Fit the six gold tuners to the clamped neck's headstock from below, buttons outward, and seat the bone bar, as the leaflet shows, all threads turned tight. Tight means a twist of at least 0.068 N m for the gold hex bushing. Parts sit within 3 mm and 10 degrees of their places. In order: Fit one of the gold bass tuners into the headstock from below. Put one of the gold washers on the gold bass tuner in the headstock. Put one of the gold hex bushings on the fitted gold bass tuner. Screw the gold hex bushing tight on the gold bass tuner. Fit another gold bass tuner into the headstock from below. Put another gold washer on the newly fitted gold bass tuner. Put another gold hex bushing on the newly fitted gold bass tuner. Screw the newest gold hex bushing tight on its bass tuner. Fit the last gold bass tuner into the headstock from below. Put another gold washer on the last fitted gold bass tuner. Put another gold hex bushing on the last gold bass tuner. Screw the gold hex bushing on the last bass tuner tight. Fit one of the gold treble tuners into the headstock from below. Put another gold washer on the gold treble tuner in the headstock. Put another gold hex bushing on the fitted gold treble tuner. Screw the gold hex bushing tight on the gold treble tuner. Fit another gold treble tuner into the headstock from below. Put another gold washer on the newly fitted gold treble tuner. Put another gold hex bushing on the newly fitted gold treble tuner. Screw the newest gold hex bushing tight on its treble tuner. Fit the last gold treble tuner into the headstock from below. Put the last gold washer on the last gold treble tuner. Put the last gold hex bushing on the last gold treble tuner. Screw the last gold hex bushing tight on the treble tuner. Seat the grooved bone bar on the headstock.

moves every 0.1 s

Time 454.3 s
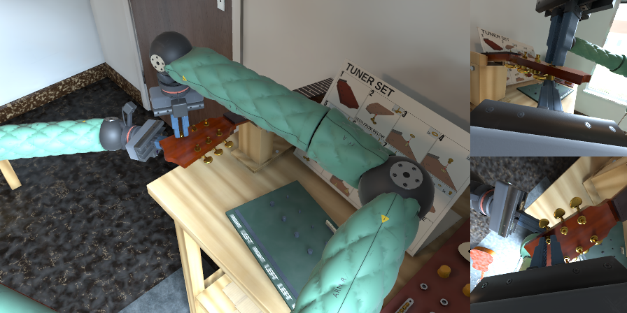C546 R466678442500600500598500519009e563641364 L467688442590483460459500409000e300678420

R500500499500550500500
R500500498501556500500
R501500498501559500500e497487499
R501500498500560500500
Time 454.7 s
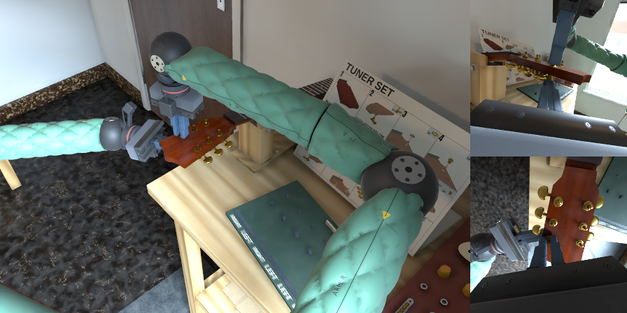C546 R466678442500600500582500443009e563636363 L467688442590483460459500409000e300678420

R501500498500560500500
R501501498500559500500
R501501498500559500500
R501501498500560500500e494486500 L501496498
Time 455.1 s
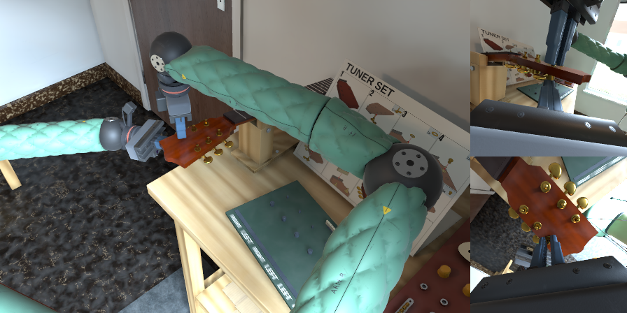C546 R466678443500600500510500401009e563631362 L466688442590483460459500409000e300678420

R501501498500559499500
R501501498500558499500
R501501498500560500500
R501501498500560500500e494486499
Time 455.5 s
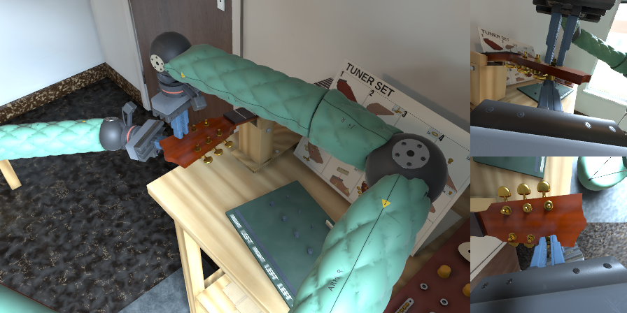C546 R466678443500600500432500426009e562625360 L467688442590483460459500409000e300678420

R501501498499559500500 L501497499
R500501498499558500500
R500501498500559499500e492483498
R500501498500560499500 L501497498
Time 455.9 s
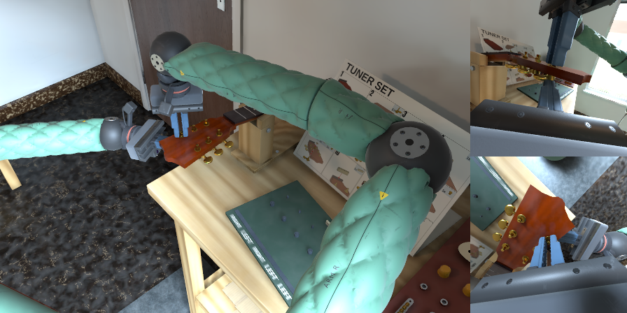C546 R466678443500600500400500501009e560617358 L467688442590483460459500409000e301678420

R500501498500559499500
R500501498500559500500e490482498
R500502498500559500500
R500502498500559500500
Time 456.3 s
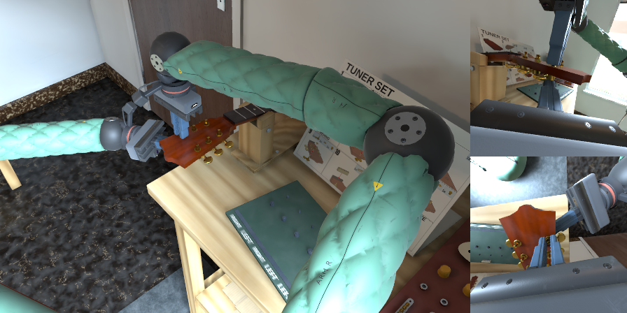C546 R466678443500600500435500576009e557608356 L467688442590483460459500409000e301678420

R500502498500558500500e486480497
R500502498500558500500
R500502498499560500500
R500502498499560500500
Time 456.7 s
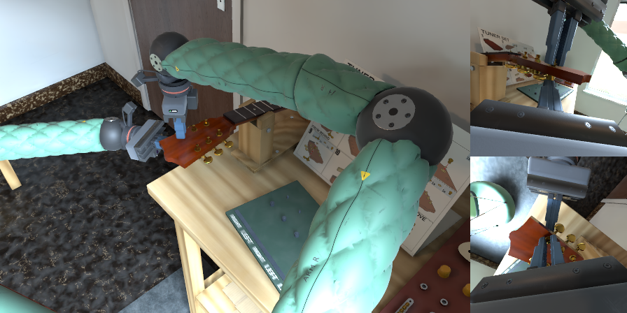C546 R466678443500600500513500599009e552598353 L467688442590483460459500409000e301678420

R500502498500549500500 L501496498
R500502498500527500500
hold
hold
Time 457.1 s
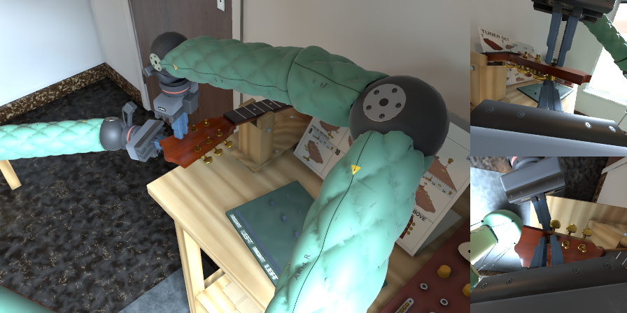C546 R466678443499600500546500589009e549593351 L467688442590483460459500409000e301678420

R501502498500475500510 L500497498
R500502498501451500507
R501501498501438500500 L501497499
R500499498500439500500e510528512
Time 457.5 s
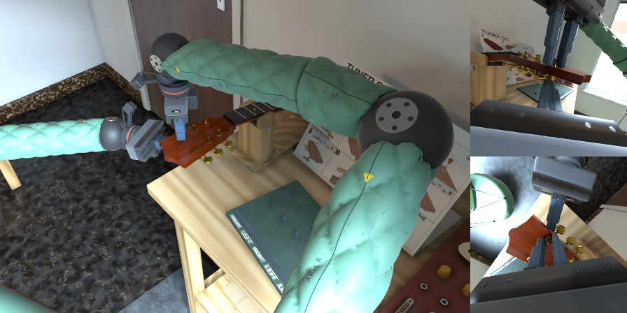C546 R466678442500600500482500598016e553600353 L467688442590483460459500409000e300678420

R500499498500438500500
R500500499500439500500
R501500499500440500500
R501500498500442500500e505524509 L501497498
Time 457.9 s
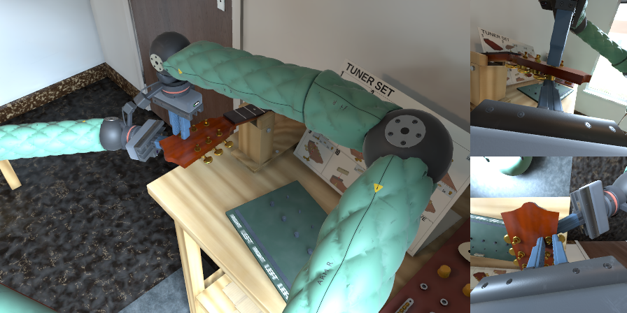C546 R466678443500600499414500551016e558610356 L467688442590483460459500409000e301678420

R500499498501442500500
R500499498501441501500
R500500498500442500500
R501501499500443500500e502520508
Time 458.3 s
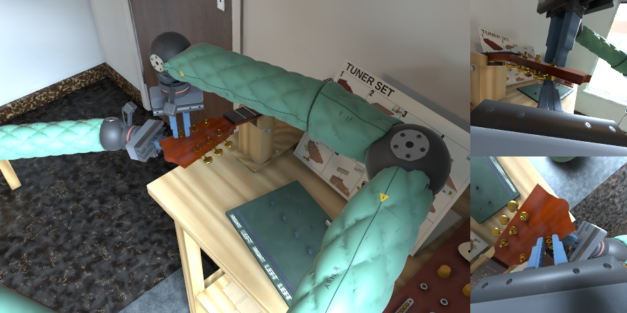C546 R466678442500600500404500471016e561619358 L467688442590483460459500409000e300678420

R500500499500442500500
R501500498500442500500
R500500498500441500500
R500501498500441501500
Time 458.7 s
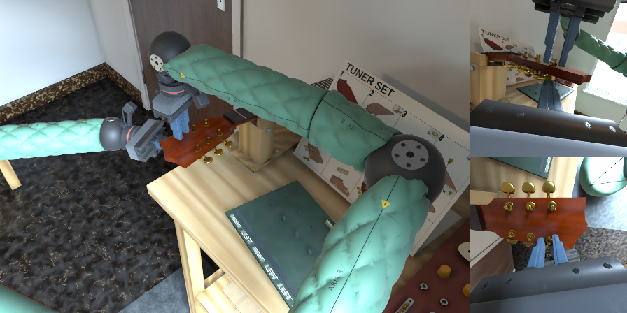C546 R466678443501600500458500409016e562626360 L467688442590483460459500409000e301678420

R500501499500443501500e500518506
R501500498500442500500 L501496498
R501499498501442500500
R500500498500443500500
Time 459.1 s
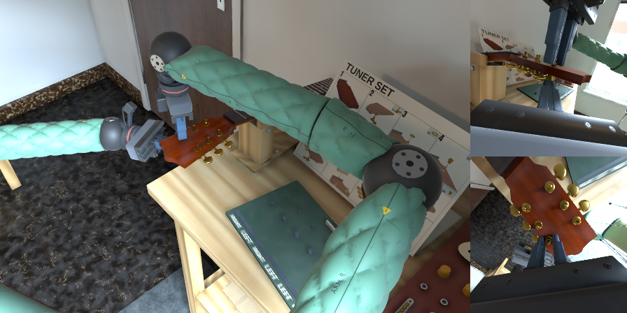C546 R466678442500600500538500407016e563632362 L467688442590483460459500409000e301678420

R501501499500442500500e497513506
R500500499500441500500
R500500498500443500500 L500497498
R500500498500443500500
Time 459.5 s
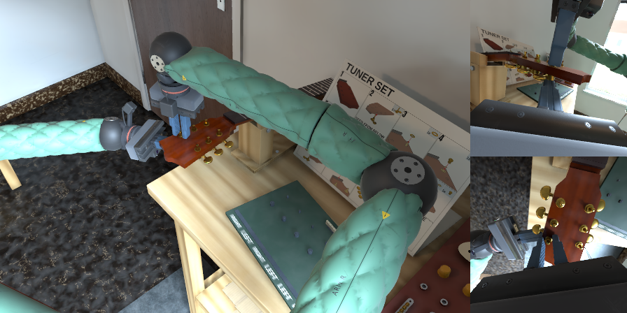C546 R466678443500600500590500457016e563637363 L467688442590483460459500409000e300678420

R500500498500448500500
R500501498500466500500
hold
hold
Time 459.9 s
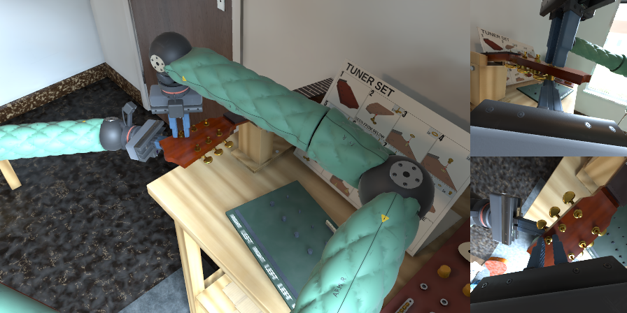C546 R466678442500600500600500505016e563640364 L467688442590483460459500409000e300678420

R501500499500500500484
hold
hold
R500500498
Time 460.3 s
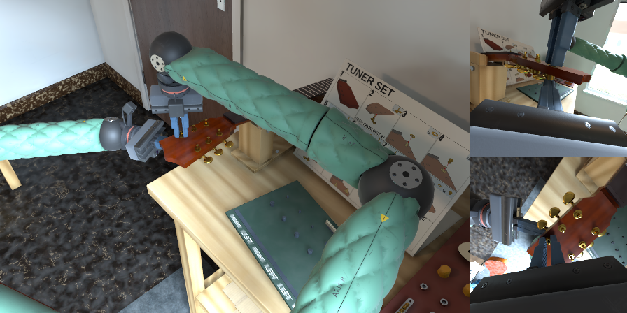C546 R466678443500600500600500505010e563640364 L466688442590483460459500409000e300678420

R500500498501501500500
R500500498501514500500
R500500498500536500500e498494500
R500500498500551500500
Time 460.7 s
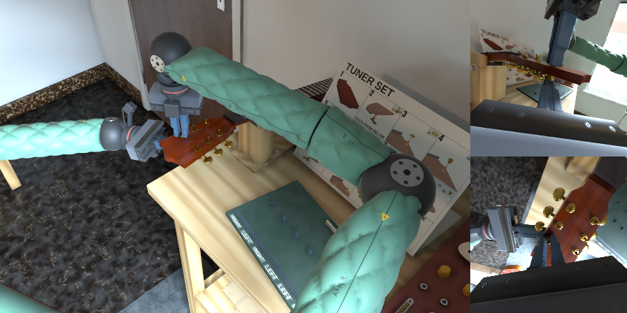C546 R466678443500600500596500473009e563639364 L467688442590483460459500409000e300678420

R500500498500556500500
R500500498500556500500
R500500498500556500500e497489499
R500500498500555500500
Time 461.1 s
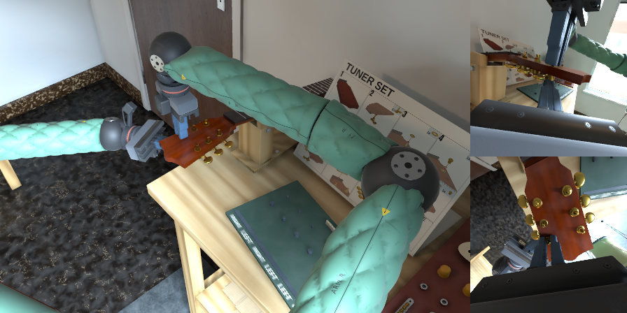C546 R466678443501600500547499412009e563634363 L467688442590483460459500409000e300678420

R500500498501555500500 L501496499
R500500498501555500500
R500500498500556500500e496489499
R500500498500557500500
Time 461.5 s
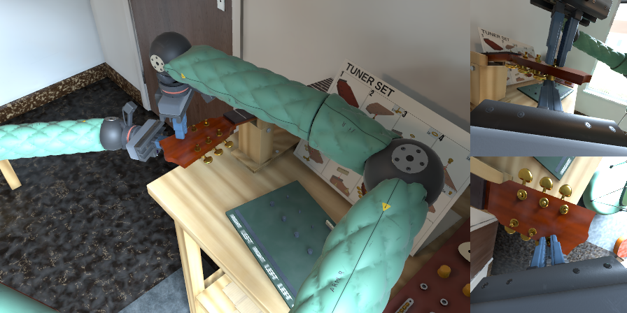C546 R466678443500600499469500405009e563628361 L467688442590483460459500409000e301678420

R500500498500557500500
R500499498500557500500e495486498 L500497498
R500499498500555500500
R500499498500556500500
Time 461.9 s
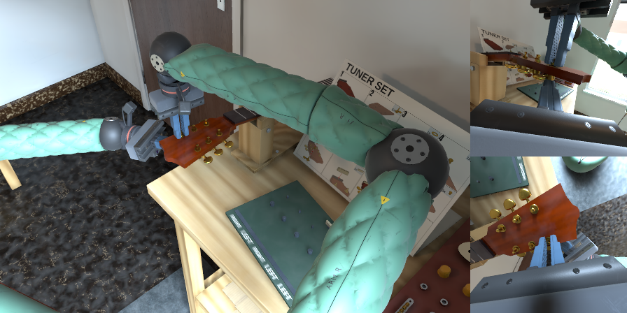C546 R466678443500600499410500457009e561622359 L466688442590483460459500409000e300678420

R500499498500556500500 L501497498
R500499498500556500500
R500499498500556499500e491482498
R500499498500556499500
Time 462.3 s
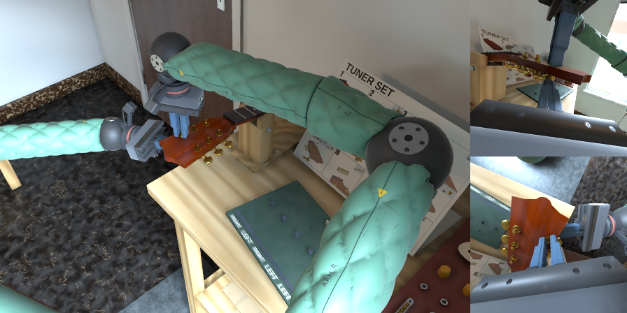C546 R466678443500600500406500535009e560614357 L467688442590483460459500409000e300678420

R500499498500555500500
R500499498500557500500e489481497
R500499498500556500500
R500499498500555499500
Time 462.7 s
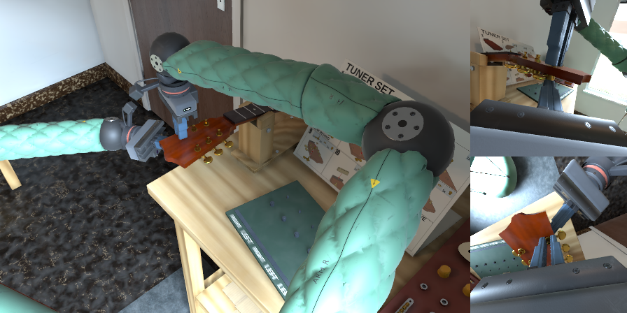C546 R466678443500600500460500592009e556605355 L467688442590483460459500409000e300678420

R501499498500555500500
R501499498500556500500
R501499498499556500500e483479497
R501499498499543500500 L501496498
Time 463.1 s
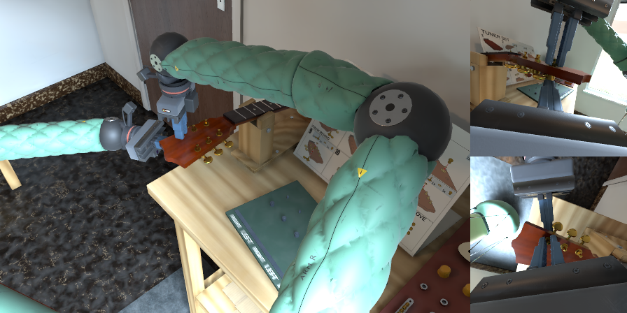C546 R466678443500600500537500593009e551596352 L467688442590483460459500409000e300678420

R500499498500520500500
hold
R501499498500500500500 L501497498
hold
hold
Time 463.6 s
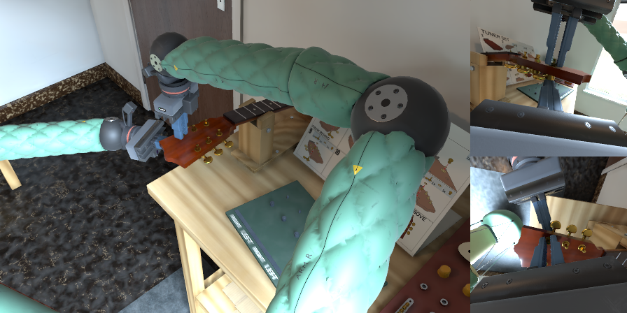C546 R466678443500600500546500589009e549593351 L467688442590483460459500409000e300678420

R501499498500476500510
R500499498500452500507
R500500498500440500500 L501497499
R500501498500438500500
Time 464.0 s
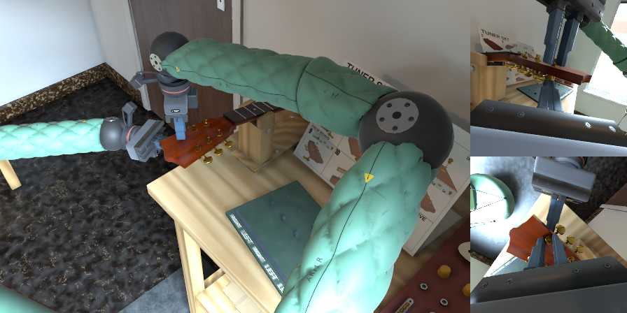C546 R466678442500600500483500598016e554600353 L467688442590483460459500409000e301678420

R501501498500438500500
R501500499500439500500e508526510
R500500499500441500500
R499500498500441500500
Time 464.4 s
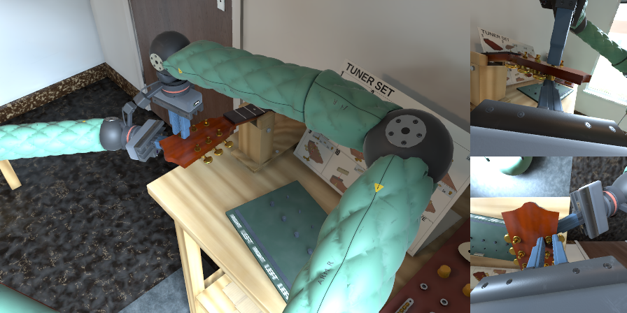C546 R466678443500600499413501550016e558610356 L466688442590483460459500409000e301678420

R500501498500442500500
R501500498501443501500
R501500498500441501500e504522507 L501496498
R501500498500442500500
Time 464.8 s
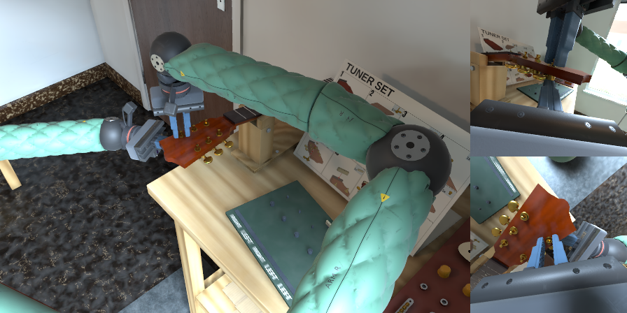C546 R466678442500600499405500470016e561619359 L467688442590483460459500409000e301678420

R500500499500443500500
R500500499500442500500
R500500498500441501500e501518506
R500500498501442501500 L501497498
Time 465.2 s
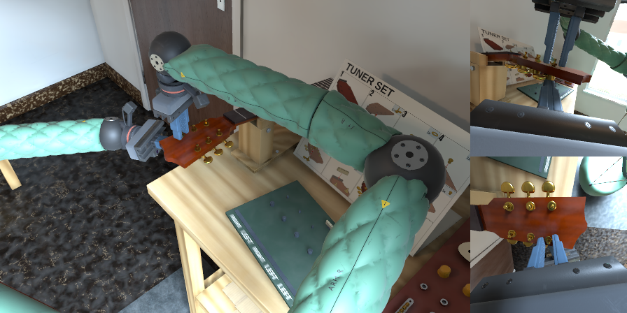C546 R466678442500600499458500409016e562626361 L467688442590483460459500409000e300678420

R501500498501442500500
R501500498500442500500
R500500499500442500500
R500501499500442500500
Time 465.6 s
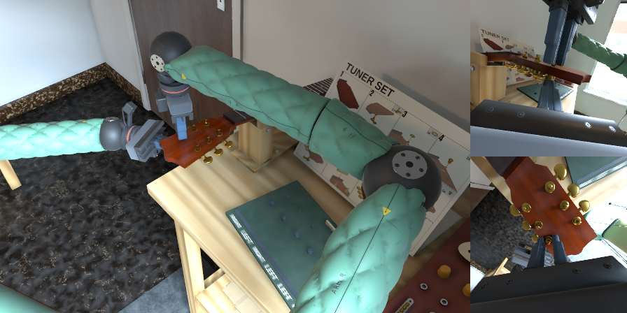C546 R466678443500600500529500404016e563633362 L467688442590483460459500409000e301678420

R500501498500443500500e498513505
R500500498500441500500
R501499498500442500500
R501500499500443500500
